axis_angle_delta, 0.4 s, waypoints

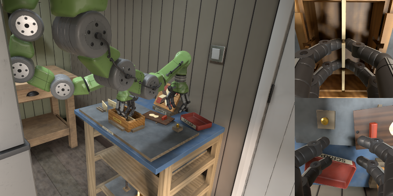R 650 -134 919, 0 0 -100, -3 100 0, 41, tips 18 -29 147, 18 29 147, -18 29 147, -18 -29 147. L 463 61 863, 1 0 -100, -100 8 -1, 0, tips 18 7 146, 18 -8 146, -18 -8 146, -18 7 146. Base. Camera -212 -707 1347, 69 63 -35, 69 -72 5

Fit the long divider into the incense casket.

right position: 0.0 0.0 0.0; gripper: 4.2; thumb: 0.0 0.0 -0.1; index: 0.0 0.0 0.0; middle: 0.0 0.0 0.0; ring: 0.0 0.0 0.0
left position: 0.0 0.1 -0.2; gripper: 0.2; thumb: 0.0 0.1 0.0; index: 0.0 -0.2 0.0; middle: 0.0 -0.2 0.0; ring: 0.0 0.2 0.0
base: 0.0 0.0 0.0
